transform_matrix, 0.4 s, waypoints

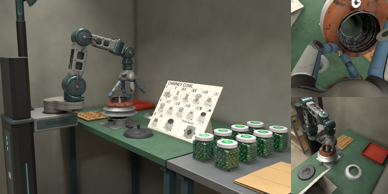R 432 -209 168, 0 0 -100, 3 100 0, 18, tips 0 -18 158, 124 0 139, 0 19 157, -124 0 138. Base. Camera -610 -1707 437, 61 78 -15, 78 -62 -1
matrix: -0.999 0.033 0.000 0.432 0.033 0.999 0.003 -0.209 0.000 0.003 -1.000 0.168; gripper: 0.018; thumb: 0.000 -0.018 0.158; index: 0.124 0.000 0.139; middle: 0.000 0.019 0.157; ring: -0.124 0.000 0.138
base: 0.000 0.000 0.000

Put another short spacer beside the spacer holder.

matrix: -0.999 0.033 0.001 0.432 0.034 0.999 0.003 -0.209 -0.001 0.003 -1.000 0.166; gripper: 0.000; thumb: 0.000 -0.013 0.157; index: 0.123 0.000 0.139; middle: 0.000 0.013 0.156
